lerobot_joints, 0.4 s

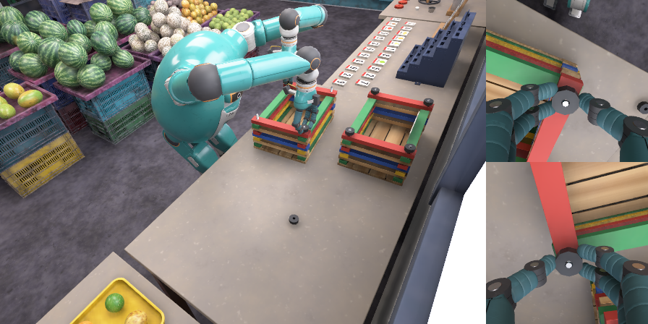R joints 146 68 -104 101 -63 82 161, 507 -165 954, 0 -1 -100, 24 97 -1, 21, tips 0 -20 145, 12 19 146, -12 19 147. L joints 113 62 -49 132 -68 105 -156, 347 120 953, 0 0 -100, -25 97 0, 21, tips 0 20 145, 12 -18 146, -12 -19 146. Torso joints 356. Base. Camera 745 -940 1585, -39 61 -69, 89 45 -10
{"right_j1.pos": 146.3, "right_j2.pos": 67.9, "right_j3.pos": -104.0, "right_j4.pos": 101.3, "right_j5.pos": -63.2, "right_j6.pos": 82.5, "right_j7.pos": 161.3, "right_grip.pos": 17, "right_thumb_x.pos": 0.0, "right_thumb_y.pos": -19.5, "right_thumb_z.pos": 145.4, "right_index_x.pos": 11.5, "right_index_y.pos": 19.0, "right_index_z.pos": 146.4, "right_middle_x.pos": -11.5, "right_middle_y.pos": 19.2, "right_middle_z.pos": 146.7, "left_j1.pos": 113.1, "left_j2.pos": 62.5, "left_j3.pos": -48.7, "left_j4.pos": 131.7, "left_j5.pos": -67.8, "left_j6.pos": 104.8, "left_j7.pos": -156.4, "left_grip.pos": 17, "left_thumb_x.pos": 0.0, "left_thumb_y.pos": 20.0, "left_thumb_z.pos": 145.2, "left_index_x.pos": 11.5, "left_index_y.pos": -17.9, "left_index_z.pos": 145.8, "left_middle_x.pos": -11.5, "left_middle_y.pos": -18.6, "left_middle_z.pos": 146.0, "t1.pos": 355.8, "forward.pos": 0.0, "left.pos": 0.0, "turn_left.pos": 0.0}

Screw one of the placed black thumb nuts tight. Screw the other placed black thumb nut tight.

{"right_j1.pos": 145.1, "right_j2.pos": 68.1, "right_j3.pos": -102.2, "right_j4.pos": 101.4, "right_j5.pos": -64.0, "right_j6.pos": 83.3, "right_j7.pos": 151.6, "right_grip.pos": 24, "right_thumb_x.pos": 0.0, "right_thumb_y.pos": -24.5, "right_thumb_z.pos": 145.4, "right_index_x.pos": 11.5, "right_index_y.pos": 23.8, "right_index_z.pos": 146.6, "right_middle_x.pos": -11.5, "right_middle_y.pos": 23.8, "right_middle_z.pos": 146.9, "left_j1.pos": 114.1, "left_j2.pos": 63.0, "left_j3.pos": -49.8, "left_j4.pos": 131.7, "left_j5.pos": -67.6, "left_j6.pos": 104.0, "left_j7.pos": -146.4, "left_grip.pos": 23, "left_thumb_x.pos": 0.0, "left_thumb_y.pos": 24.6, "left_thumb_z.pos": 145.7, "left_index_x.pos": 11.5, "left_index_y.pos": -22.2, "left_index_z.pos": 146.0, "left_middle_x.pos": -11.5, "left_middle_y.pos": -23.3, "left_middle_z.pos": 146.2, "t1.pos": 355.8, "forward.pos": 0.0, "left.pos": 0.0, "turn_left.pos": 0.0}
